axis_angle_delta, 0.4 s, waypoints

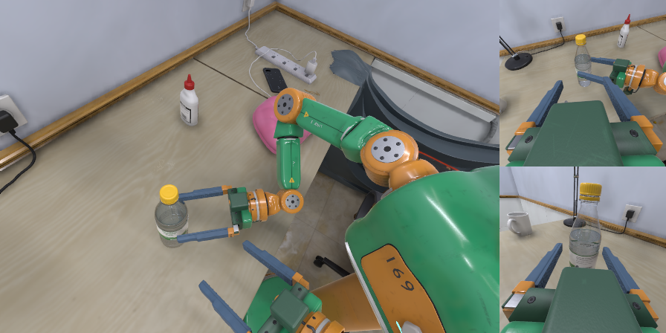R 384 -241 114, 99 -7 -16, -7 -100 -1, 80. L 326 -107 199, 45 -77 -45, -86 -51 0, 80. Camera 398 -28 596, -31 -53 -79, -95 25 20

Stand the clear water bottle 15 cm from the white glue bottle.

right position: 4.0 -0.2 -0.7; rotation: -0.05 1.00 0.04 0.3
left position: 0.0 0.0 0.0; rotation: -0.11 -0.94 -0.32 0.1
